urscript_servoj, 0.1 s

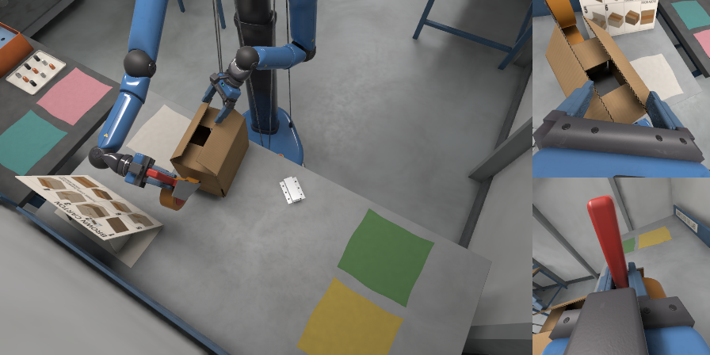R joints 4 50 34 -100 89 98, 705 -43 323, 7 98 -17, 96 -11 -25, 26. L joints -30 -13 139 12 -82 167, 391 -17 281, 49 -51 -71, -72 -69 0, 94. Torso joints 798. Base. Camera 1037 394 1239, -41 -15 -90, -25 97 -5
servoj([0.0760, 0.8657, 0.5861, -1.7377, 1.5578, 1.7092]) # right
rq_move(184) # right
servoj([-0.5278, -0.2227, 2.4276, 0.2010, -1.4392, 2.9134]) # left
rq_move(0) # left
set_torso([0.798])
set_base([0.000, 0.000, 0.0000])

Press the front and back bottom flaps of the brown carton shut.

servoj([0.0763, 0.8631, 0.5933, -1.7362, 1.5590, 1.7130]) # right
rq_move(254) # right
servoj([-0.5320, -0.2328, 2.4139, 0.1985, -1.4160, 2.9117]) # left
set_base([0.000, 0.000, -0.0003])
